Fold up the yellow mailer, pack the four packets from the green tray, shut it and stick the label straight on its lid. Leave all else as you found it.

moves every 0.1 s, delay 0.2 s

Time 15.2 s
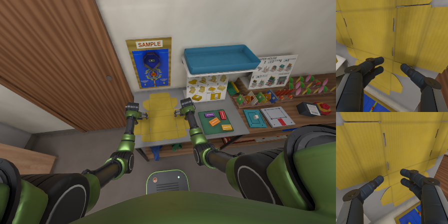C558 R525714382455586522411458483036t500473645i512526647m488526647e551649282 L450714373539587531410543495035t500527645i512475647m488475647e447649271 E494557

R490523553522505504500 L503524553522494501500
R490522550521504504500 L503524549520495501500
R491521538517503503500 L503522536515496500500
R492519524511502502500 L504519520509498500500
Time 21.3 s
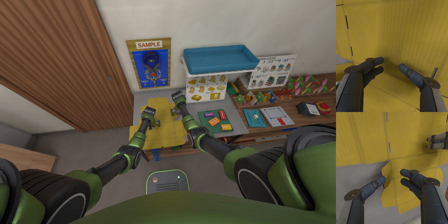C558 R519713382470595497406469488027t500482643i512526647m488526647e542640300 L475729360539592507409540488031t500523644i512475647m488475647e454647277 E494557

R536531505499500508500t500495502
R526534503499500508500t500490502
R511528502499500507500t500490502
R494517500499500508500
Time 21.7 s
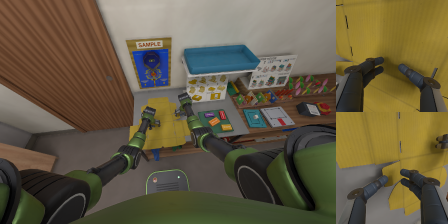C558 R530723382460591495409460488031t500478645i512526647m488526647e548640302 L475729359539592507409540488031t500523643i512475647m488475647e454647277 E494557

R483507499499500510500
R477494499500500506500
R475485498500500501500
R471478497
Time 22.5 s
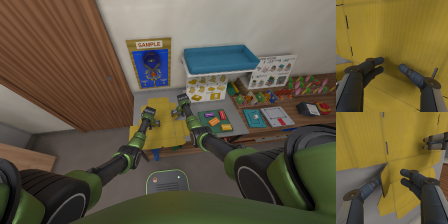C558 R513717380454588494412453489037t500472646i512526647m488526647e544640300 L475729359539592507409540488031t500523643i512475647m488475647e454647277 E494557

R456510496
R463519496
R473520497t500501499
R490504497500501499500
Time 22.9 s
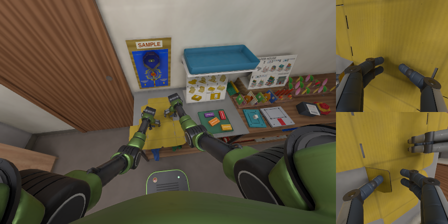C558 R499720378454588494412453489037t500472646i512526647m488526647e538637303 L475729359539592507409540488031t500523643i512475647m488475647e454647277 E494557

R505485495501502498500
R518476480500507499500
R524478464500513501500
R523487454499518502500
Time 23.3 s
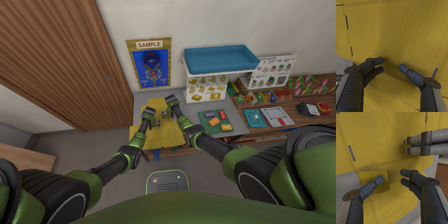C558 R501716374455589497411455493036t500473645i512526647m488526647e539640298 L476729359539592506409540488031t500523643i512475647m488475647e454647277 E494557

R520494454500520502500
R516501458499521501500t500500501
R513504461499522500500
R509506464500522500500
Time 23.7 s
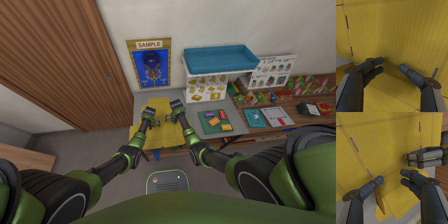C558 R507713360454588507413453512036t500473645i512526647m488526647e547651278 L475729359539592507409540488031t500523643i512475647m488475647e454647277 E494557

R505507466501522500500
R498508470502522501500
R491508474503522502500
R484509478504521502500
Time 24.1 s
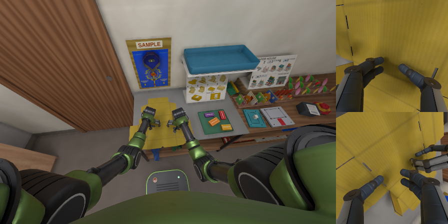C558 R510716347458588523421452538036t500473646i512526647m488526647e551655263 L475729359539592507409540488031t500523643i512475647m488475647e454647277 E494557

R480509480505521502500
R479509481506521503500
R480509480506521503500
R483508478505521503500
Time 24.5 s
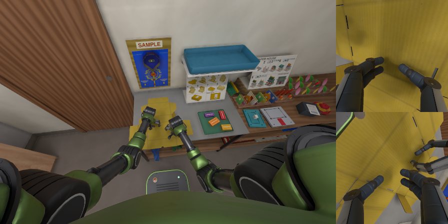C558 R504718340463585538433447552036t500473646i512526647m488526647e555656254 L475729359539592507409540488031t500523643i512475647m488475647e454647277 E494557

R485508476504521504500
R488507475504521504500
R491507474504522504500
R494507472503522504500
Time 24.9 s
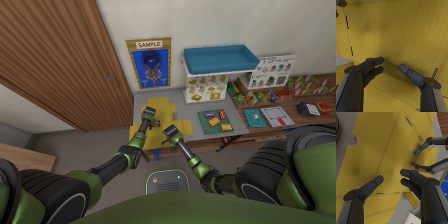C558 R499721332471581552451441564036t500473646i512526647m488526647e559656247 L475729360539592507409540488031t500523643i512475647m488475647e454647277 E494557

R496507471502522504500
R498506470501521505500
R500506470500521505500
R501506474500518504500
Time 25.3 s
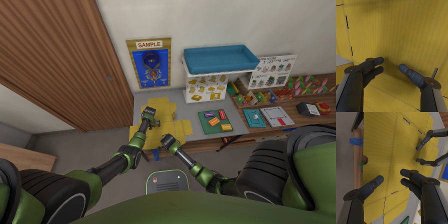C558 R498723321483577561473437573036t500473646i512526647m488526647e565655243 L475729360539592507409540488031t500523643i512475647m488475647e454647277 E494557

R501505481500513503500
R500503490500507501500
R499501497500503501500
hold
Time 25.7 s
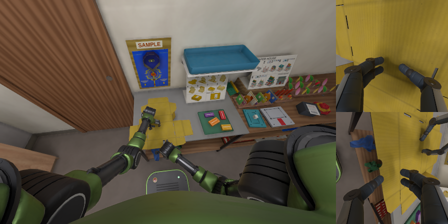C558 R499724313492577564490436576036t500473646i512526647m488526647e569655241 L475729360539592507409540488031t500523643i512475647m488475647e454647277 E494557

hold
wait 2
R499501502
R498502503
hold
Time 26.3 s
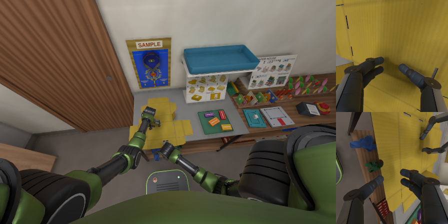C558 R499724313492576564490436576036t500473646i512526647m488526647e569655241 L475729360539592507409540488031t500523643i512475647m488475647e454647277 E494557

Lt500536503
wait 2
R499509501
R499518501
R499524501
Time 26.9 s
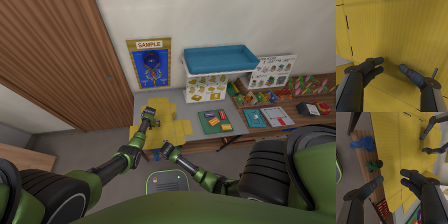C558 R498725313491576564490436576036t500473646i512526647m488526647e569655241 L475729360539592507409540488031t500523643i512475647m488475647e454647277 E494557

R499524503
R498517513
R497507522499500500500
R496492521497500499500
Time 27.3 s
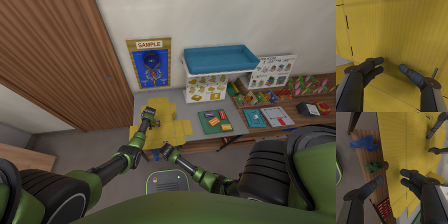C558 R498733314492576564490436576036t500473646i512526647m488526647e567655242 L475729360539592507409540488031t500523643i512475647m488475647e454647277 E494557

R497481514495500499500
R497470512492500499500
R497466517491500499500
R496466525492500499500t500503499
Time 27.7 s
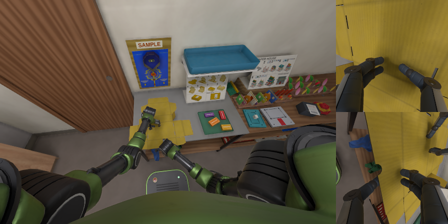C558 R498729319492579561490439578038t500471646i512526647m488526647e563656245 L475729360539592507409540488031t500523643i512475647m488475647e454647277 E494557

R495470532494500499500t500505498
R494477537t500507498
R493485541t500509498
R493496543t500509498
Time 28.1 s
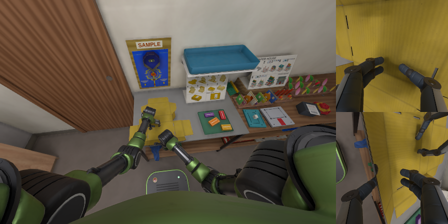C558 R497718327493585553489447584042t500467646i512526647m488526647e556656251 L475729360539592507409540488031t500523643i512475647m488475647e454647277 E494557

R494505543t500509499
R494512538t500509499 Lt500535503
R495515531
R496513522t500508499
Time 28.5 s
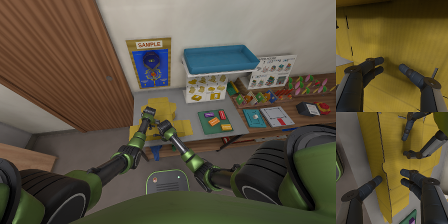C558 R495717341493585552489447584038t500471645i512526647m488526647e549655261 L475729360539592507409540488031t500523643i512475647m488475647e454647277 E494557

R498509514
R501498507502498500500
R505487502504496500500t500505500
R512475497506492501500
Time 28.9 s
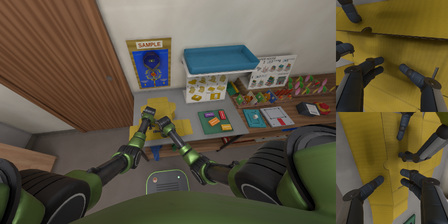C558 R494719347493586551488448585035t500474645i512526647m488526647e546654265 L475729361539592508409540488032t500524643i512475647m488475647e454647278 E494557

R518467493507488502500t500499500i500504500m500504500
R523467493508484502500t500495500i500505500m500505500
R526472497509481502500t500492501
R530481499508479502500t500493501 Lt500534503
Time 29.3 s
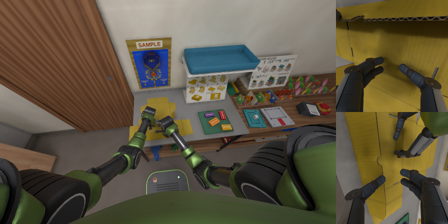C558 R500709344483581556478442578036t500476645i512528647m488528647e553656256 L475729360539592507409540488032t500524643i512475647m488475647e454647277 E494557

R535488500508479503500
R540495499507479504500t500497500
R544499497506479504500
R546502496506479504500
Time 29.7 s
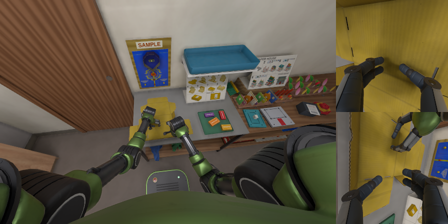C558 R510703344467575557464434566044t500469646i512531647m488531647e559656245 L475729360539592507409540488032t500524643i512475647m488475647e454647277 E494557

R546505495506479504500
R546510490506479504500
R544515484505479504500 Lt500533503
R539522476505479504500
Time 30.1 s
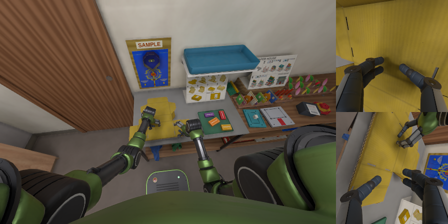C558 R527704342448569551453427550046t500468646i512531647m488531647e558655237 L475729360539592507409540488032t500524643i512475647m488475647e454647277 E494557

R532527470504479504500
R513526470503479503500
R494523476501479501500
R475518487500479500500
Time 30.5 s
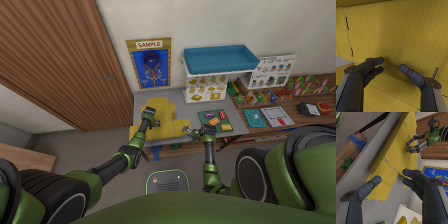C558 R540711333432562539446422532046t500468646i512531647m488531647e553654232 L475729360539592507409540488032t500524643i512475647m488475647e454647277 E494557

R467513500500479499500
R471507516500481500500
R480503530500483500500
R484500537500483500500
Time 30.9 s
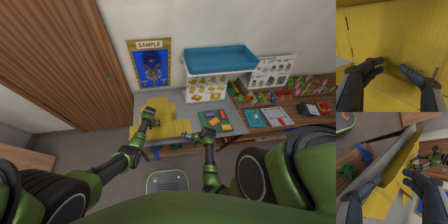C558 R532717328424562521440421516046t500468646i512531647m488531647e555655237 L475729360539592507409540488032t500524643i512475647m488475647e454647277 E494557

R482499538500481500500
R476498533500480499500 Lt500532504
R469498527500481499500
R462499516500486500500
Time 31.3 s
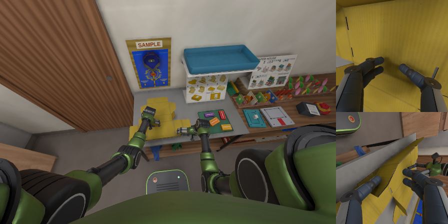C558 R526717340421561503439421502046t500468646i512531647m488531647e557656256 L475729360539592507409539488032t500524643i512475647m488475647e454647277 E494557

R459500506500492500500
R460501494
R463501485t500501500 Lt500533503
R471502480
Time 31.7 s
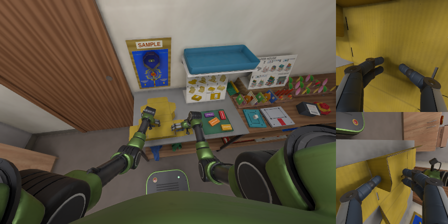C558 R511717344422562490439421492046t500467646i512531647m488531647e555655264 L475729360539592507409539488031t500523644i512475647m488475647e454647277 E494557

R480501483
R496498499500500499500
R510494518500500497500t500505500i500495500m500495500
R526492535501500493500t500504499i500496499m500496499
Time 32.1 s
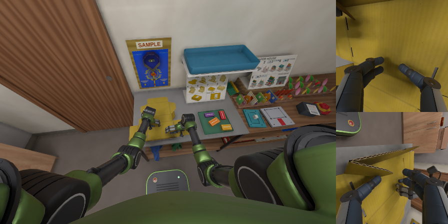C558 R504717338422562490438422492046t500468646i512531647m488531647e555655260 L475729360539592507409540488031t500523643i512475647m488475647e454647277 E494557

R537493541501500490500t500514496i500489497m500489497
R547497536501500488500t500523492i500481495m500481495
R554500527501500489500 Lt500534503
R560504516501500490500t500492503i500505502m500505502
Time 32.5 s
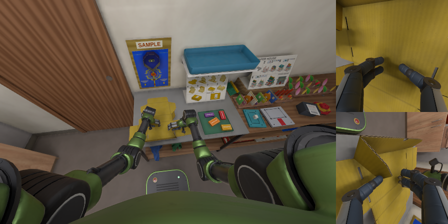C558 R514715350428569491432427491030t500476644i512524645m488524645e554654270 L475729360539592507409540488031t500523643i512475647m488475647e454647277 E494557

R562506511501500491500
R561511509501500491500
R558516510501500491500
R547519509501500492500
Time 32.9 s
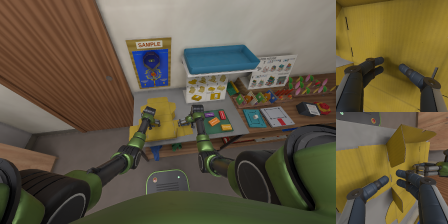C558 R536716356436577492424436490028t500477644i512522646m488522646e557653274 L475729360539592507409539488031t500523643i512475647m488475647e454647277 E494557

R534517508501500493500
R518511505
Lt500534503
hold
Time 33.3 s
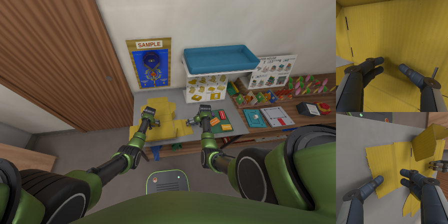C558 R553723359444582493418443489035t500473645i512526646m488526646e560652277 L475729360539592507409539488031t500523643i512475647m488475647e454647277 E494557

R499500501
hold
R499502501
R498507504 Lt500535503
R497512507500499499500
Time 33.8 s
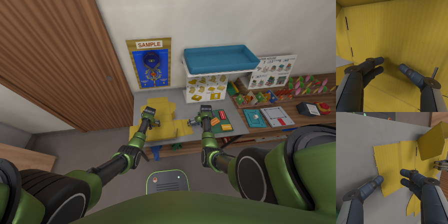C558 R554723359444583493418444489036t500473645i512526646m488526646e560652278 L475729360539592507409539488031t500523643i512475647m488475647e454647277 E494557

R496514506
R496513503
R494509501
R492504500500500500500
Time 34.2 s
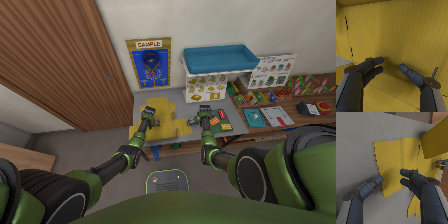C558 R553727361445583492418444488036t500473645i512526646m488526646e560651280 L475729360539592507409539488031t500523644i512475647m488475647e454647277 E494557

R488501499
R485499498
R484493498500499499500
R485487498500499497500
